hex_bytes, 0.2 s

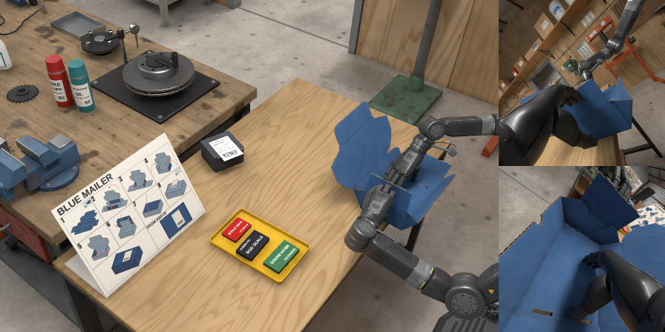R 530 1278 1287, -3 100 -1, -76 -2 -65, 96, tips 16 -10 122, 21 106 124, 4 106 125, -13 107 121, -28 105 102. L 420 1188 1105, 33 74 58, -37 67 -65, 81, tips 15 1 125, 21 -95 125, 4 -94 125, -12 -95 121, -28 -96 106. Base. Camera 2093, 0 68 74, 100 0 0

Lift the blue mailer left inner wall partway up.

800800800800800800000800800800800800800800800800800800800800800800800800800800800800296800800800800800800800800800800800800800800800800800800
